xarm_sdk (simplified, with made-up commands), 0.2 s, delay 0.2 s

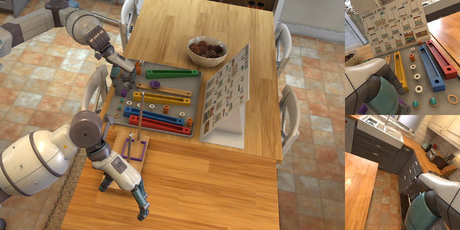R 777 -553 288, 0 0 -100, 87 -50 0, 119, tips 21 -14 152, 30 130 154, 6 130 155. L 699 234 65, 3 -18 -98, -99 -17 0, 13, tips 22 -35 154, 23 -81 155, 9 -55 93. Base. Camera 816 -1384 1345, 6 75 -65, 99 3 12
right.set_servo_cartesian([776.8, -552.6, 288.2, 180.0, -0.1, 60.2])
right.set_gripper_position(850)
right.move_thumb(21.3, -13.6, 151.9)
right.move_index(29.9, 129.6, 153.6)
right.move_middle(5.8, 130.2, 154.5)
left.set_servo_cartesian([698.8, 234.4, 64.8, 179.8, -10.2, -80.1])
left.set_gripper_position(90)
left.move_thumb(21.5, -34.8, 153.5)
left.move_index(22.9, -81.1, 155.2)
left.move_middle(8.7, -54.5, 92.9)
base.move(0.0, 0.0, 0.0)

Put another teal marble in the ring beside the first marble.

right.set_servo_cartesian([776.7, -553.4, 287.7, 180.0, -0.2, 60.2])
right.move_thumb(21.2, -13.5, 151.9)
left.set_servo_cartesian([699.5, 233.9, 60.9, 179.8, -10.1, -80.0])
left.set_gripper_position(91)
left.move_thumb(20.8, -34.4, 153.5)
left.move_index(22.7, -81.0, 155.2)
left.move_middle(8.7, -54.6, 93.0)
base.move(0.0, 0.2, 0.0)
